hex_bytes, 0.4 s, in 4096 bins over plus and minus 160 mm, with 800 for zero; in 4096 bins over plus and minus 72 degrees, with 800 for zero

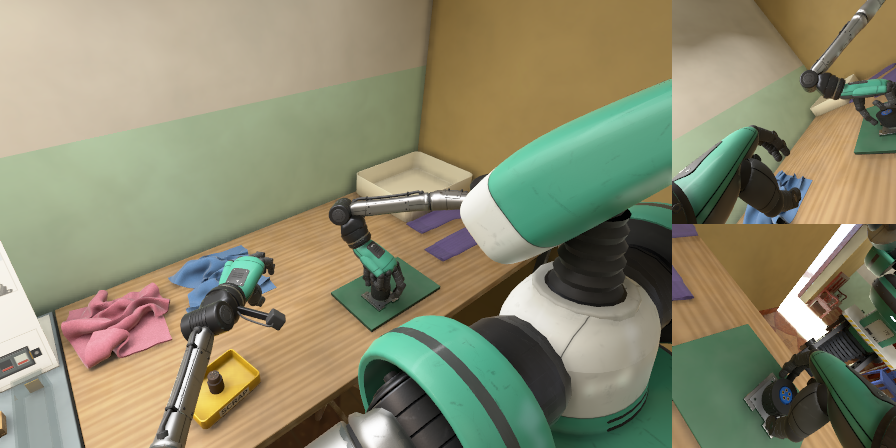R 101 682 741, 0 100 -1, 84 0 -54, 56, tips 15 11 125, 24 82 125, 6 83 125, -10 40 66, -22 39 59. L -162 567 628, 9 81 57, -14 58 -80, 46, tips 15 -16 124, 24 -77 125, 6 -77 125, -10 -40 66, -22 -39 59. Base. Camera 1530, -1 55 83, 100 2 0

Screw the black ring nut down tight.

8018027FB7FF8007EB70E8038188008007DE8008067DF80080080080080080080080080080080080080083E800800800800800800800800800800800800800800800800800800
